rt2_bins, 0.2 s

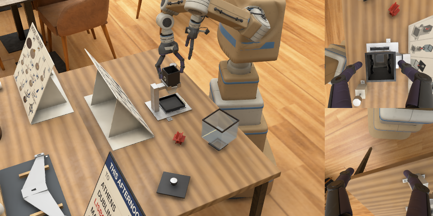R 260 -122 81, 19 0 -98, -1 100 0, 120, tips 0 -69 146, 0 68 146. L 375 253 190, -11 23 -97, 92 40 -1, 86, tips 0 54 146, 0 -49 147. Base. Camera 471 1727 1171, -3 -78 -63, -100 5 -1

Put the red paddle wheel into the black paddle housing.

0 128 128 128 128 128 128 12 128 128 128 128 128 128 128 127 131 128 128 128 106 128 119 128 128 137 128 128 128 128
